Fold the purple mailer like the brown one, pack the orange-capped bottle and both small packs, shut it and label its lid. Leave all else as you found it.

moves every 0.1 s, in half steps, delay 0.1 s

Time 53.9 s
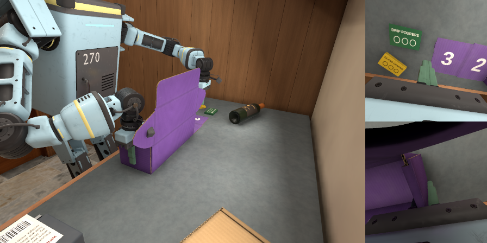C524 R463606400500600500454500411009e395565364 L529599529499600500454500411000e482527587

hold
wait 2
L497502501
hold
hold
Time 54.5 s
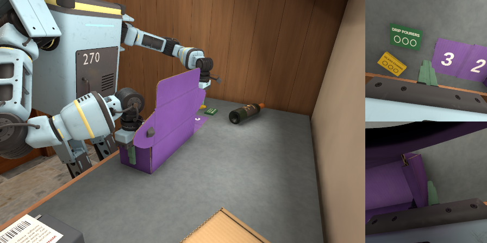C524 R463606400500600500454500411009e395565364 L529599529500600500453500412000e482527588

hold
L500548496
L500590491
L498586492
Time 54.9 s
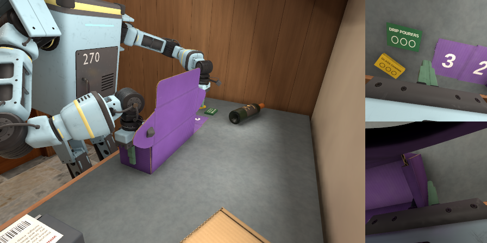C524 R463606400500600500454500411010e395565364 L528608529499600500453500412000e482532585

L499550493e503516486
L495524488
L492506482
L490494481500500500500
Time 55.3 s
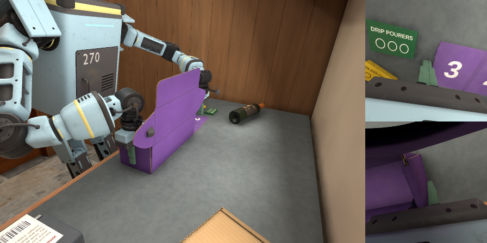C524 R463606400500600500454500411009e395565364 L528614527500600500453500411000e483534583

L492480486
L495460488495500502500
L493450484488500505500
L489450478474500513500
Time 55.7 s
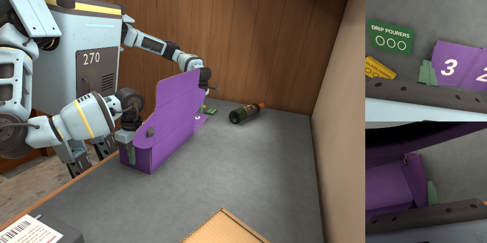C524 R462606400500600499454499411010e395565364 L527608525499600498454497411000e482532585

L484452471460502521500
L479458463450502527500
L476464457445502529500
L471472449442502529500
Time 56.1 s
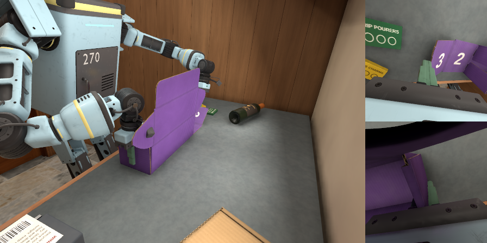C524 R462606400500600499454499411010e395565364 L523598519482592466457461418000e479531589

L475478451446502527500e490522501
L480506459458500522500e495528493
L485534466471500516500
L482540467483500509500
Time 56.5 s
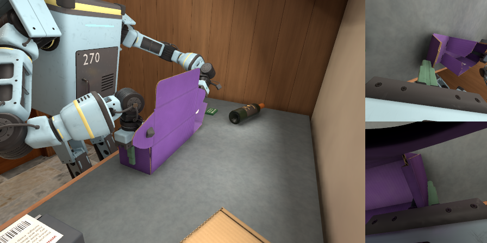C524 R462606400500600500454499411010e395565363 L519599510468573440466432435000e478537588

L483526465493500505500
L484498468497500501500
L484472468
L480450461
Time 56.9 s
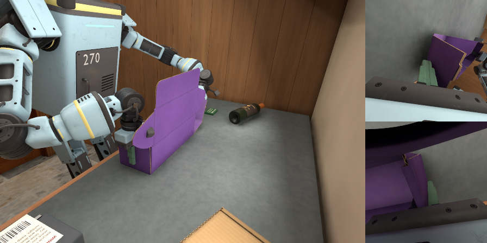C524 R462606400500600500454499411010e395565364 L516599503467571437467429437000e478540586

L475440451500500500520
L471446445
L469458441502500501540
L466476435502500501529e516494479
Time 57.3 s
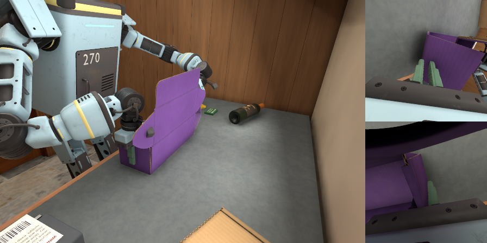C524 R462606400500600500454499411010e395565364 L510588492468571437467429437028e480537585

L463490431500502500537
L465500432
L467506436500500500500
L480504461
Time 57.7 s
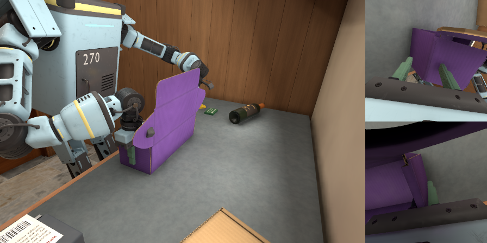C524 R462606400500600500454499411009e395565364 L502587478467571437467429438065e483538579

L493502487
hold
hold
L493504484509500496500
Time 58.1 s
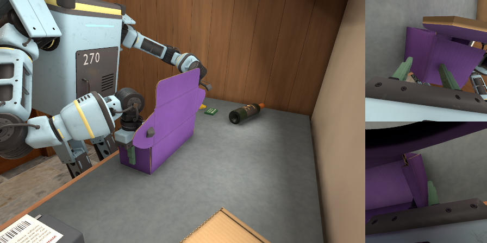C524 R462606400500600500454499411009e395565364 L501587476467571437467429437065e483539578

L485506469518500492492
L485512469523500488500
L491522479526500487500
L494528485527500485505
